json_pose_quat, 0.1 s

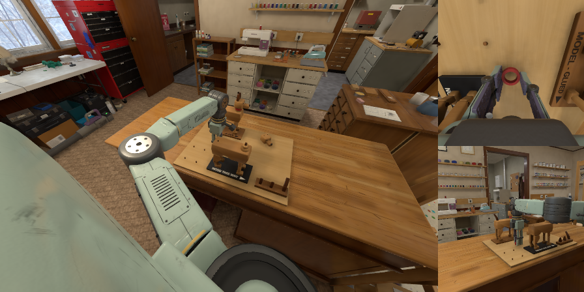R 686 359 45, 0 0 -100, 98 18 0, 34. Base. Head 34 45. Camera 224 45 581, 59 39 -71, 56 -83 0
{"arm": {"position": [0.686, 0.359, 0.045], "rotation": [0.001, -0.641, -0.768, 0.001], "gripper": 0.034}, "base": [0.000, 0.000, 0.000], "head": [0.589, 0.783]}

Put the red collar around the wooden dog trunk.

{"arm": {"position": [0.688, 0.348, 0.087], "rotation": [0.001, -0.660, -0.751, 0.001], "gripper": 0.000}}
